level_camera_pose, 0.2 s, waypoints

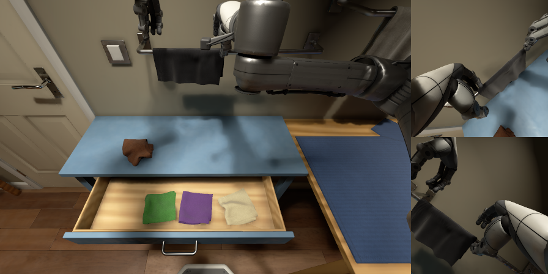R 43 176 528, -9 78 62, -11 -63 77, 47, tips 13 19 134, 25 83 136, 7 83 135, -11 83 132. L -149 152 537, -2 100 -8, -15 -8 -98, 49, tips 13 -19 134, 25 -84 135, 6 -83 135, -11 -84 131. Base. Head 0 47. Camera 1411, 0 73 68, 100 0 0
R511544382491578562489437577047t500500500i500500500m500500500r500500500 L463538384498600492485492402049t500500500i500500500m500500500r500500500 B500500500 E500500

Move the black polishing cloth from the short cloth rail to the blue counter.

R510544384491577563489437577048i500499500 L463538389499600490485490402049i500501500m500499500r500499500 E499500
